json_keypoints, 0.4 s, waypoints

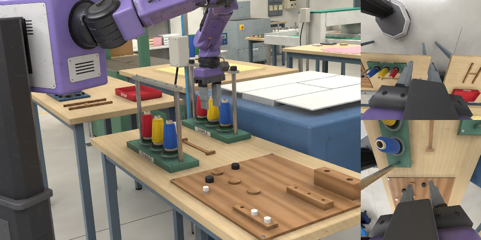R 476 -269 198, 0 0 -100, 97 -24 0, 42. L 361 329 361, 0 -1 -100, 55 84 -1, 41. Base. Camera -784 -1088 534, 77 58 -25, 59 -81 -6
{"right": {"points": [475.9, -269.3, 317.7, 445.6, -261.6, 197.8, 505.5, -276.6, 197.6]}, "left": {"points": [361.1, 330.2, 480.6, 377.5, 354.8, 360.4, 344.5, 304.1, 360.8]}, "base": [0.0, 0.0, 0.000]}

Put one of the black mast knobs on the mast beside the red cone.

{"right": {"points": [448.2, -368.6, 164.0, 417.3, -364.6, 44.1, 478.6, -372.1, 43.9]}, "left": {"points": [360.9, 330.5, 480.5, 377.4, 355.2, 360.4, 344.4, 304.5, 360.7]}, "base": [0.0, 0.0, -0.001]}
